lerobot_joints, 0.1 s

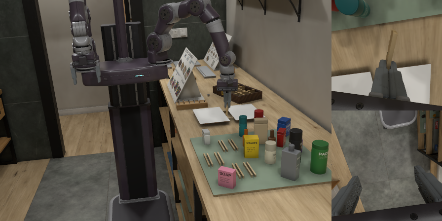R joints -5 -10 24 125 0 41 5, 307 -166 316, 0 0 -100, 0 100 0, 94. L joints 51 29 38 91 2 22 108, 299 476 131, 2 0 -100, -33 -94 0, 5. Torso joints 857. Base. Camera 1865 36 705, -94 8 -34, 11 99 -7
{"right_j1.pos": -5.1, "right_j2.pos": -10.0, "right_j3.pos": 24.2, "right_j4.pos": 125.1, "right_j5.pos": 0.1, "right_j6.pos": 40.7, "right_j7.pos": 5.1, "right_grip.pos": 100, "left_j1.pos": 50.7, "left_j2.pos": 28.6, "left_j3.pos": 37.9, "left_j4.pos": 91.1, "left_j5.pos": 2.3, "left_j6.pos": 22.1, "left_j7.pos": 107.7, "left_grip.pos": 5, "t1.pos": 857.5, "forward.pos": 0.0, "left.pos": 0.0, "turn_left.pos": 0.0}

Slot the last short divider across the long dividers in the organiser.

{"right_j1.pos": -5.2, "right_j2.pos": -10.0, "right_j3.pos": 24.2, "right_j4.pos": 125.2, "right_j5.pos": 0.0, "right_j6.pos": 40.7, "right_j7.pos": 5.2, "right_grip.pos": 100, "left_j1.pos": 58.9, "left_j2.pos": 26.4, "left_j3.pos": 39.3, "left_j4.pos": 94.0, "left_j5.pos": 1.2, "left_j6.pos": 20.3, "left_j7.pos": 94.6, "left_grip.pos": 0, "t1.pos": 857.5, "forward.pos": 0.1, "left.pos": 0.0, "turn_left.pos": 0.0}
